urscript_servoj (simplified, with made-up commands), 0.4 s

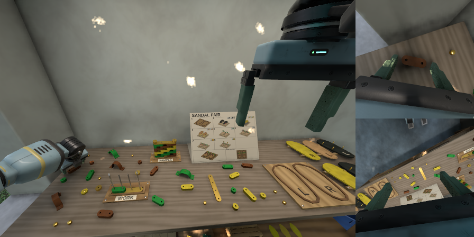R joints 148 28 -78 91 -57 115 -107, 412 -129 451, 0 0 -100, 0 100 0, 110. L joints 96 61 -85 62 -127 70 83, 570 657 31, 16 52 -84, 95 -32 -2, 74. Torso joints 426. Base. Camera 195 15 547, 89 15 -43, 16 -99 0
right: servoj([2.5846, 0.4876, -1.3565, 1.5814, -0.9946, 2.0100, -1.8590])
right: rq_move(0)
left: servoj([1.6776, 1.0569, -1.4822, 1.0835, -2.2093, 1.2182, 1.4468])
left: rq_move(83)
set_torso([0.426])
set_base([0.000, 0.000, 0.0000])

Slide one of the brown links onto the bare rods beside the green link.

left: servoj([1.6582, 1.0341, -1.4812, 1.0253, -2.2056, 1.1802, 1.4278])
